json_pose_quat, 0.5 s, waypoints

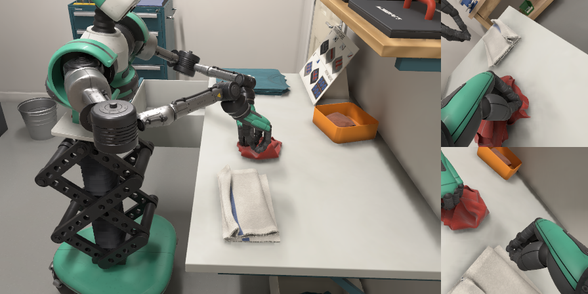R 527 -195 925, -1 1 -100, 94 33 -1, 0, tips 13 45 122, 23 51 126, 3 51 126, -13 51 121, -27 53 109. L 507 14 815, 8 -3 -100, 0 100 -3, 0, tips 13 -48 122, 21 -47 124, 3 -47 125, -12 -47 122, -28 -49 110. Base. Camera 434 -1206 1520, -1 86 -51, 100 2 2
{"right": {"position": [0.527, -0.195, 0.925], "rotation": [0.007, -0.578, -0.816, 0.002], "gripper": 0.000, "thumb": [0.013, 0.045, 0.122], "index": [0.023, 0.051, 0.126], "middle": [0.003, 0.051, 0.126], "ring": [-0.013, 0.051, 0.121], "little": [-0.027, 0.053, 0.109]}, "left": {"position": [0.507, 0.014, 0.815], "rotation": [0.038, 0.002, 0.999, -0.016], "gripper": 0.000, "thumb": [0.013, -0.048, 0.122], "index": [0.021, -0.047, 0.124], "middle": [0.003, -0.047, 0.125], "ring": [-0.012, -0.047, 0.122], "little": [-0.028, -0.049, 0.110]}, "base": [0.000, 0.000, 0.000]}

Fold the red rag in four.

{"right": {"position": [0.528, -0.195, 0.925], "rotation": [0.006, -0.576, -0.817, 0.001], "thumb": [0.013, 0.045, 0.121], "index": [0.023, 0.050, 0.126], "middle": [0.003, 0.049, 0.125]}, "left": {"position": [0.506, 0.022, 0.870], "rotation": [0.036, -0.003, 0.999, -0.016], "thumb": [0.021, -0.084, 0.099], "index": [0.019, -0.026, 0.112], "middle": [0.005, -0.035, 0.118]}, "base": [0.001, 0.000, 0.000]}
